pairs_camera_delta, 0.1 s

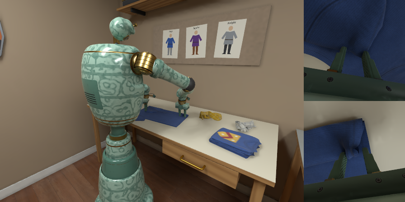R 272 128 1287, 10 92 39, 80 16 -58, 36. L -59 83 1440, 1 96 28, -10 28 -95, 36. Base. Camera 1320, -1 -96 -29

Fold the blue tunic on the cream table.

R: position x=-1 y=-5 z=-2 rotation rx=-0.5 ry=-0.9 rz=-0.3 | L: position x=+1 y=-5 z=-2 rotation rx=-0.1 ry=+0.3 rz=+0.6 | base forward=+0 left=+0 turn_left=+0.0
